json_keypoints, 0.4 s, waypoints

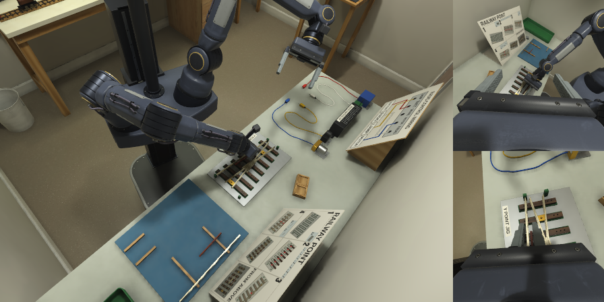R 376 274 56, -10 65 -75, 99 15 0, 16. L 378 379 406, 47 -72 -52, -74 -64 20, 110. Base. Camera 842 -231 1015, -44 34 -83, 52 85 7
{"right": {"points": [388.4, 195.9, 146.1, 358.8, 271.8, 56.1, 394.0, 277.0, 56.0]}, "left": {"points": [322.3, 464.5, 468.8, 329.9, 337.4, 419.7, 426.7, 419.9, 393.0]}, "base": [0.0, 0.0, 0.000]}

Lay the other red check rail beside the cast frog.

{"right": {"points": [476.5, 66.2, 170.4, 443.5, 138.6, 78.5, 481.4, 145.6, 78.5]}, "left": {"points": [322.3, 463.8, 469.0, 330.0, 336.8, 419.8, 426.8, 419.4, 393.3]}, "base": [-0.2, 0.1, 0.000]}
